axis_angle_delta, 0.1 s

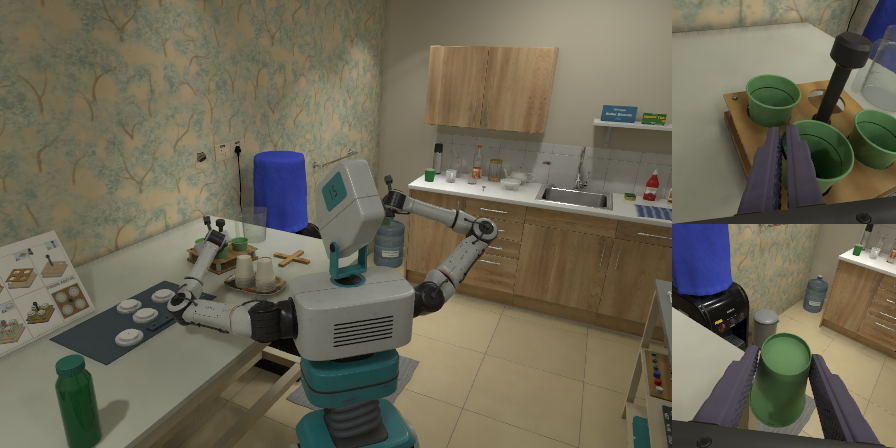R 541 -305 1341, 88 -23 -41, -26 -97 0, 52. L 758 344 1168, 89 3 -45, 19 -93 30, 6. Base. Camera -1095 410 1920, 90 -29 -34, -30 -95 2

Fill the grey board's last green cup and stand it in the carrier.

right position: 0.0 0.0 0.0; gripper: 5.1
left position: 0.0 0.0 -0.6; gripper: 2.4
base: 0.0 0.0 0.0
